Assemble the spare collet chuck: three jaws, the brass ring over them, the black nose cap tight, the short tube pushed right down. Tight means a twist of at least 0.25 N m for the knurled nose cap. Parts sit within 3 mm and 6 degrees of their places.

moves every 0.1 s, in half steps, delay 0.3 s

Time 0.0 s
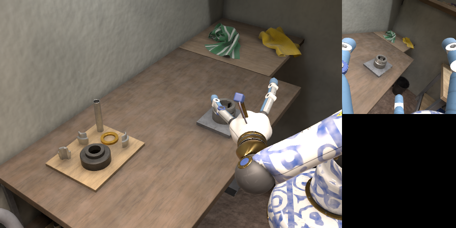C537 R546634433512509599598513487142t500418647i571541647m429541647e606582373

hold
Rt500506500i495497500m505497500
Rt500512500i490494500m510494500
Rt500511500i490494500m510494500
Rt500509499i491495499m509495499
Rt500506500i491495500m509495500
Rt500505500i490495500m510495500
Rt500506500i490494500m510494500
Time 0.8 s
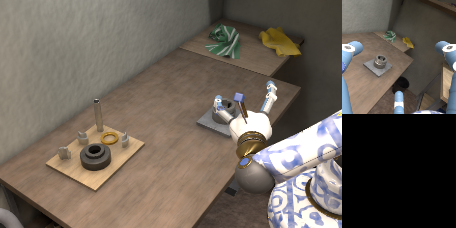C537 R546634433512509599598513487124t500430647i560535647m440535647e606582373

R500498500t500507500i490494500m510494500
R500490500t500508500i490494500m510494500e500490500
R500474500t500508500i490494500m510494500e500474500
R500460500t500508500i490494500m510494500e501462501
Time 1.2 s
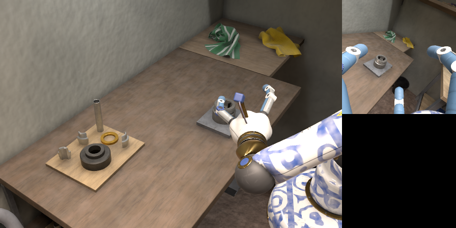C537 R546634433512509599598513487101t500438647i549528647m451528647e606582373

R500450500t500508500i490494500m510494500e503456506
R500452500t500508500i489494500m511494500e501456504
R500456500t500511500i489494500m511494500e500458500
R500462500t500512500i489494500m511494500e499462496
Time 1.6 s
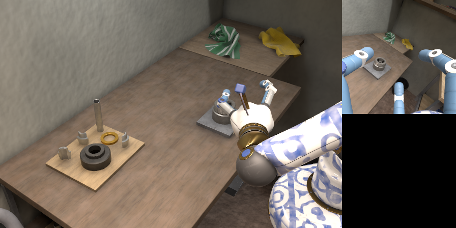C537 R546627433512509599598513487076t500448647i537521647m463521647e607577373

R500474500t500512500i489494500m511494500e496468490
Rt500512500i490494500m510494500
Rt500513500i495497500m505497500
Rt500513500i496498500m504498500
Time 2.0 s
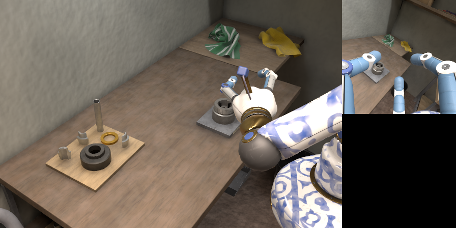C537 R546618433512509599598513487048t500461647i525514647m475514647e607568374

Rt500502500i496498499m504498499
Rt500508497i487492494m513492494
Rt500504500i500500499m500500499 B501500500
Rt500507498i495497497m505497497 B506501497
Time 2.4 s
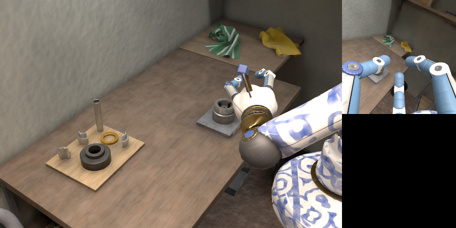C537 R546617433512509599598513487027t500476647i517510647m483510647e606566372

Rt500498501i506503503m494503503 B514502493
Rt500500501 B523503489
Ri505503502m495503502 B531504486
B536504483
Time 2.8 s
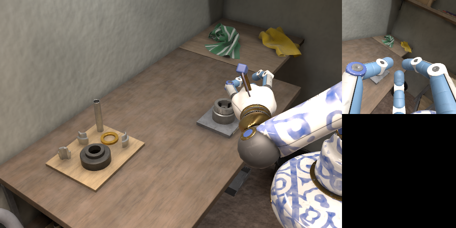C537 R545617433512509599598513487014t500481645i511507644m489507644e605566373

R499500501 B540504481
B543505480
B544505480
B541505481
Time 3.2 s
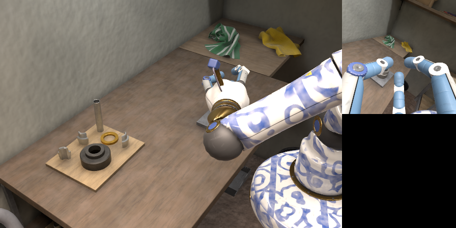C537 R532617438517509598598513482022t500481647i516509646m484509646e591566375

B538505482
B533504484
B526503488
B518502492
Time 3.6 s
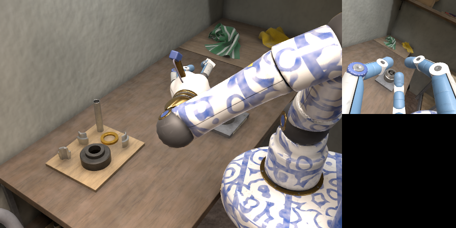C537 R515617446523509597596513476022t500481647i517510646m483510646e570566379

B509501496
hold
hold
hold
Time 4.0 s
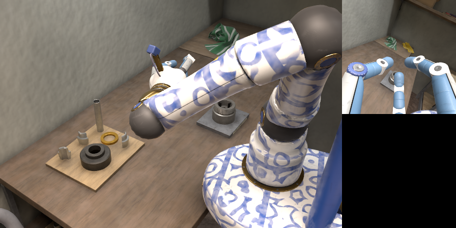C537 R505618451526509596595513473022t500481647i517510646m483510646e557566382

hold
hold
R500498500498500503500
R493498499491500511500
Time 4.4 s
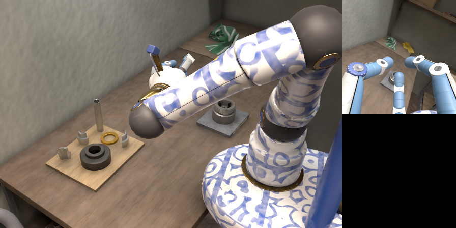C537 R505617451526509596595513473022t500481647i517510646m483510646e556566382

R487494500483502522500e514484527
R480492499472502532500e519476541
R472490500465504538500e521470557
R463490504457508545500e518468573
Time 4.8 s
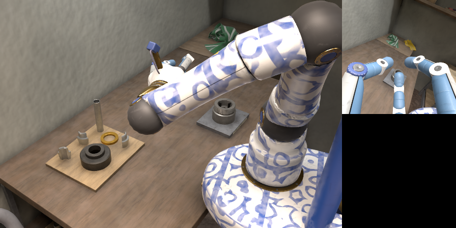C537 R504617451525515596594517472022t500481647i517510646m483510646e557565384

R454488507449512551500
R444488512443518552500e506470605
R434494519439522551500e492478613
R422500527437528547500e477486619
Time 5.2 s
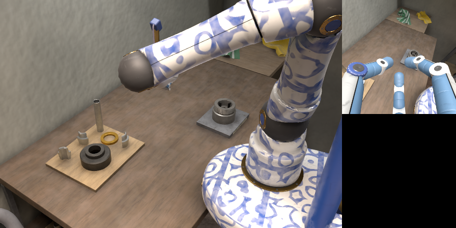C537 R497616451519549585584536460022t500481647i517510646m483510646e562559396

R413510536436534541500e457498619
R404526544437538534500e439512615
R397544549443542526500e424526603
R398562552451546520500e412536586
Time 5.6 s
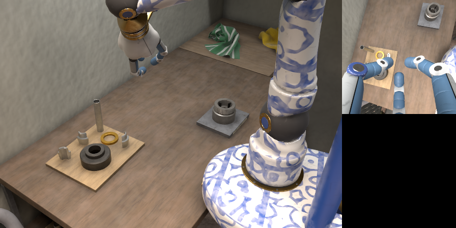C537 R482616455506586550558538428022t500481647i517510646m483510646e560553421

R398578552459546513500e403548568
R403590548469544506500e399556550
R408598542480542502500e398562532
R419600535489538501500e406562515
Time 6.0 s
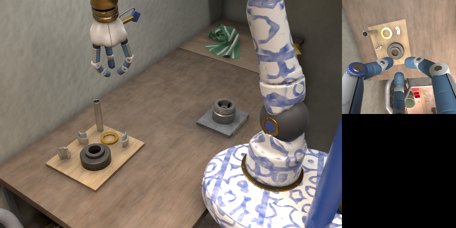C537 R460627465499599510525510404022t500481647i517510646m483510646e543559445

R432594528496532499500e418560501
R443584524501528498500e428556491
R451572517506522499500e443548485
R463556511507516501500e456540485
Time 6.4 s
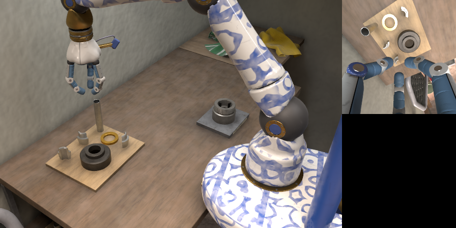C537 R441649474499600496494496400022t500481647i517510646m483510646e521573453

R474538507506510502500e470528486
R485524503504506501500e483516489
R493510502
hold
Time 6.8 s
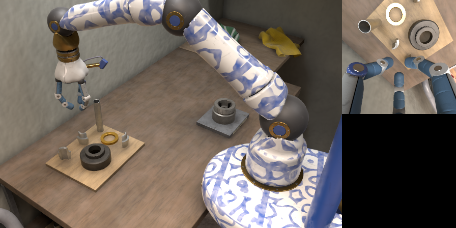C537 R431663477501600499480499402022t500481647i517510646m483510646e507584451

hold
hold
R500502500
R500518500
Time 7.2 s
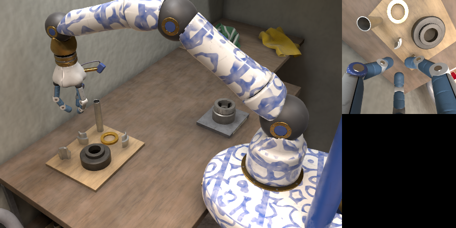C537 R430665478500600500478500402022t500481647i517510646m483510646e504587450

R501536498
R501558498500500503500
R500570500
R502560501500498503500
R502542501
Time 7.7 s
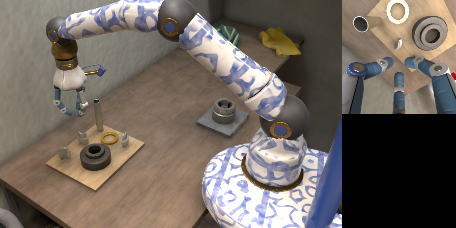C537 R430669477500600500478500402022t500481647i517510646m483510646e504588450

R503522500502500501500
R500506500
hold
hold
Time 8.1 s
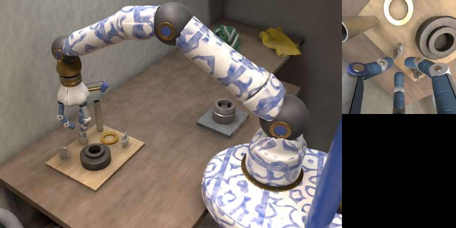C537 R430682478498600500479500402022t500481647i517510646m483510646e502591451

R500518500
R501536498498500499500
R500538500
R502532501
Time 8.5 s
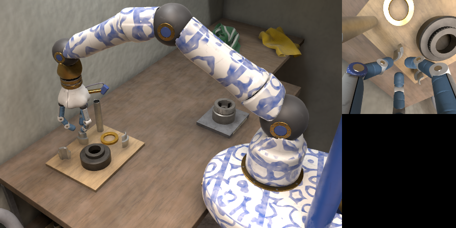C537 R430684478498600501479500402022t500481647i517510646m483510646e502591451

R503518500
hold
hold
hold
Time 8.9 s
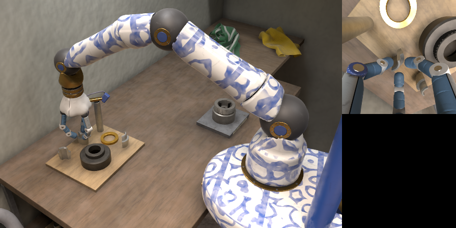C537 R430691478499600500479500402022t500481647i517510646m483510646e500594452

Rt500506500i496498500m504498500
hold
Rt500506500i496497500m504498500
Rt500506500i496497500m504497500
Rt500506500i496497500m504497500
Rt500506500i496498500m504497500
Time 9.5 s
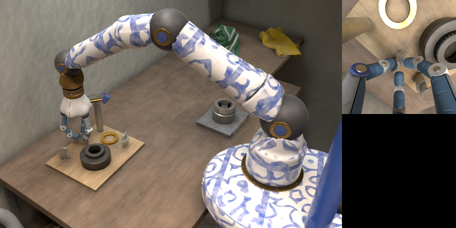C537 R430692477499600500479500402016t500485647i514509647m486509647e500594452

Rt500502499i498499499m502499499
Rt500505496i494497496m506497496
Rt500506496i493495495m507495495
Rt500507496m507495496
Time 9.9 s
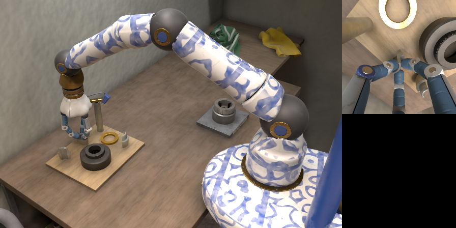C537 R430692477499600500479500402008t500490648i511506647m489507647e500594452

R500492500t500507497i495495498
R500482500i496495498m505495497
R500462500
R502438501
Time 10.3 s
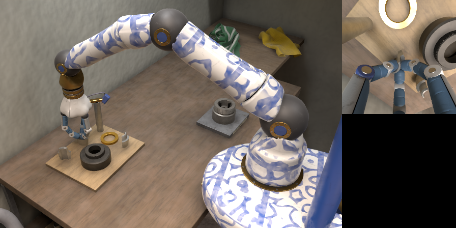C537 R430692477499600500479500402005t500490647i509506645m491506646e500594452

R519422508500506500500m503495498
R550420517500512500500
R580428525500518500500
R598446531500524497500
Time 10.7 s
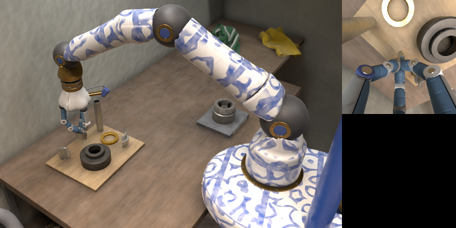C537 R430684478499600500479500402004t500490647i508506646m492506646e502591452

R607460536500526497500
R614468537500526497500
R612474535498526499500i497494498m502494498
R612480535498528499500
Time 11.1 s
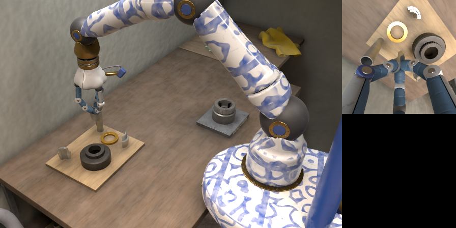C537 R445669482498600501466500406004t500490647i508506646m492506646e515576450

R614484537500528497500
R614486537500526497500
R615488538500526497500
R615492538500528497500
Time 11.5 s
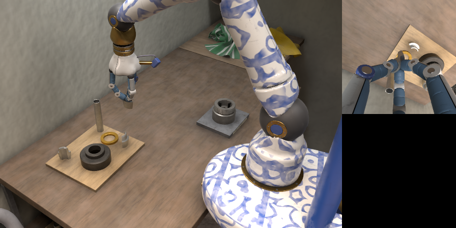C537 R470663490498600500448499415004t500490647i508505646m491506646e531565449

R614494537500528497500t500508496i498495497m502495498
R613496538498526499500
R615498538498526499500
R614502537500528497500
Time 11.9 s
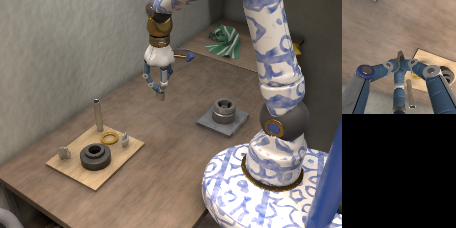C537 R495661498499600501432500427004t500490647i508505646m491505646e545559446

R609504536500528497500
R604508536500526497500
R589514530500520497500
R561518520501514498500
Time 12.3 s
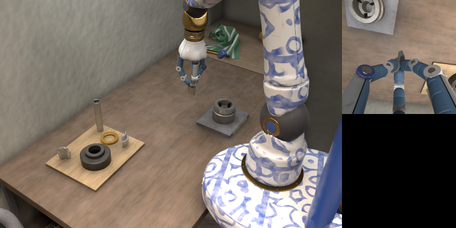C537 R521660506499600500418499442004t500490647i509505646m491505646e554556444

R533514510501508498500
R512506504
hold
hold
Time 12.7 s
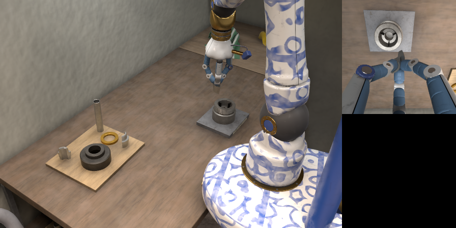C537 R540663512499600500410499456004t500490647i509505646m491505646e557556446

R502508497502500497500i499495499
R507516495505500494500
R507520495506500492500
R507522495506500492500
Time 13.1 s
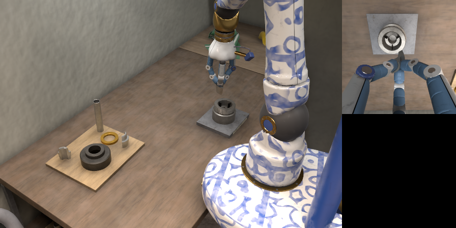C537 R541664512500600500410500457004t500490647i509505646m491505646e557556447

R507528498504502495500
R506532499502502497500
R503532500
R501532498
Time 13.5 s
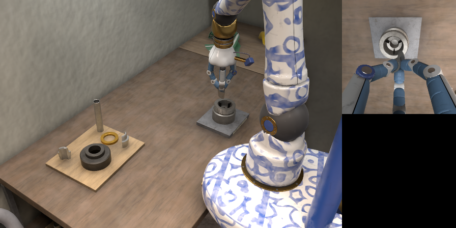C537 R543669512505600504410506457005t500490647i509505646m491505646e556556447

R502528501e482510516
R502526501
R502522501
R503518500
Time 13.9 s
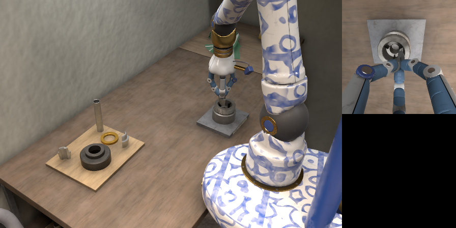C537 R543676511506600505410508458005t500490647i509505646m491505646e553558450

hold
R500502500
hold
hold
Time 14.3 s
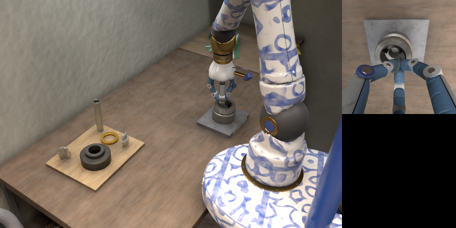C537 R544681512506600505410508458005t500490647i509505646m491505646e550560454

Rt500507497i498496499m501496499
R500498500t500502499i499499500m500499500
R500490500t500499500i501500500m499500500
R498478499t500499500i502501500m499501500
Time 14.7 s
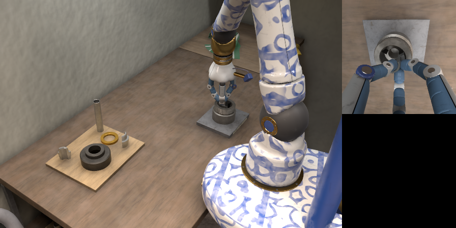C537 R544682512506600505410508458005t500490647i509505646m491505646e550560454

R491464495503506502500t500498500m498501500
R477456490506516505500t500496500i503501500m497501500
R451464474514534511500t500492499i507503500m493503500
R426476464524552519500t500494499i505503500m495503500
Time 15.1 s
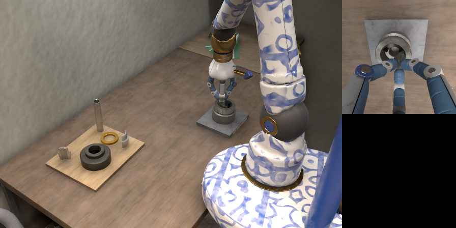C537 R543678512506600505409508459007t500488648i510506646m490506646e551559452

R411486458520562523500i504502500
R405492455510566526500
R402498456500568526500m499500500
R401502454493570525500
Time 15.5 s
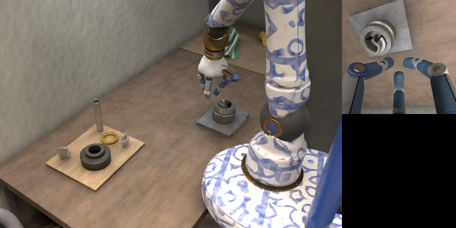C537 R530671506499598518401501488020t500481647i515509646m485509646e556555441

R399504453489570524500
R398508455486570524500
R398512455486570524500
R401516454484568520500
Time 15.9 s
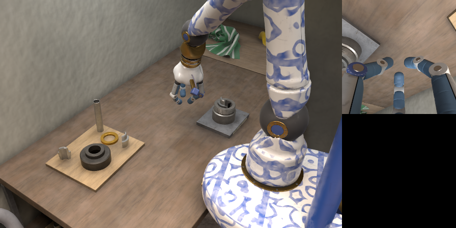C537 R508671496490597520409483538022t500481647i516509646m484509646e554555437

R398518455479570514500
R400522459475568503500
R407528462473562489500
R421532468475554480500
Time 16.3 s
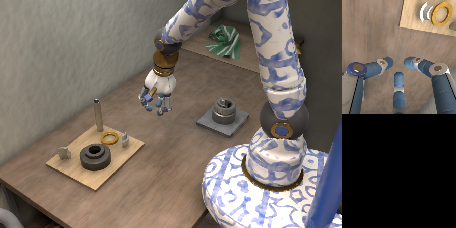C537 R486674486484597516444478580022t500481647i516509646m484509646e544557437

R445534479484538485500
R467532487492522491500
R487518494
R496506499498502499500
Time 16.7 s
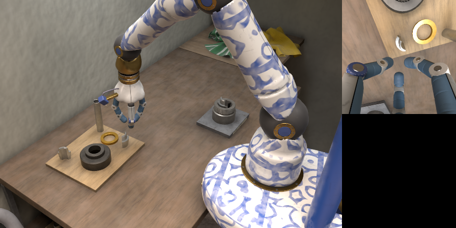C537 R467680478497600502483497599022t500481647i516509646m484509646e523566438

hold
hold
hold
hold
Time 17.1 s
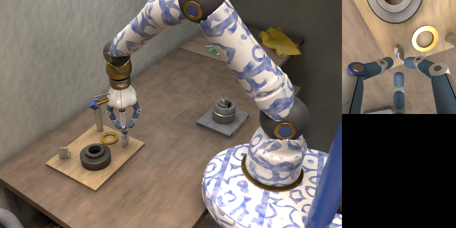C537 R465684477500600500490500599022t500481647i516509646m484509646e516571438

R503518500503498502500
R504534498
R502538497503500502500
R500532500
R500518500
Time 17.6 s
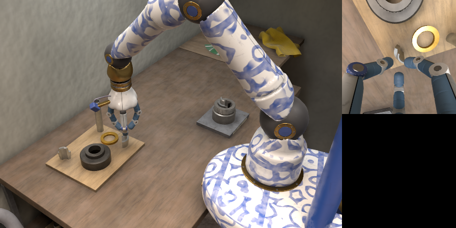C537 R465686477499600501489499599022t500481647i516509646m484509646e516572438

hold
hold
hold
Rt500505500i496498500m504498500
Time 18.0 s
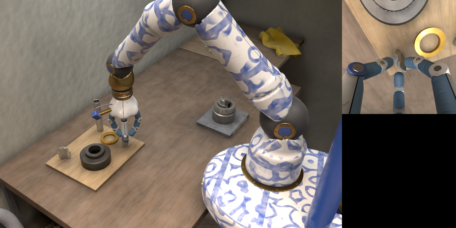C537 R465692477499600502489498599022t500481647i516509646m484509646e514574439

hold
Rt500505500i496498500
Rt500505500i496498500m504498500
Rt500505500i496498500m504498500
Rt500505500i496498500m504498500
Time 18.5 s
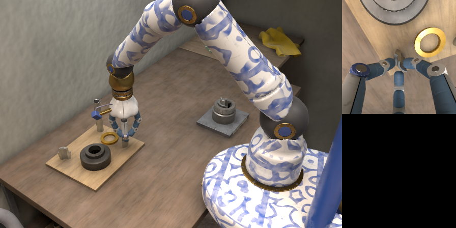C537 R465692477498600502489498599015t500485647i513508647m487508646e514574439

Ri499500500m504498500
Rt500500499m504497500
Rt500503498i496497497m503498498
Rt500506497i491494495m506497496
